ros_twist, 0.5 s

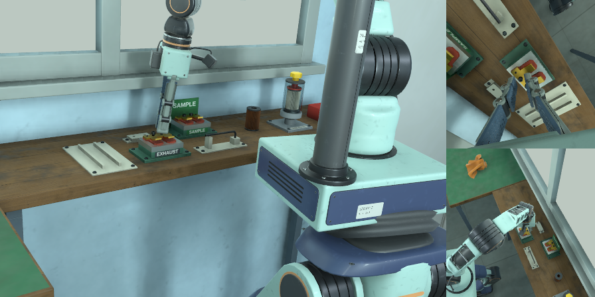R 425 244 72, 5 11 -99, -98 19 -3, 19. Camera -705 610 454, 85 -40 -35, -39 -92 8

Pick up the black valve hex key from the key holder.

twist: {linear: {x: 0.008, y: -0.218, z: 0.022}, angular: {x: -0.13, y: 0.03, z: 0.43}}
gripper: {position: 0.019}
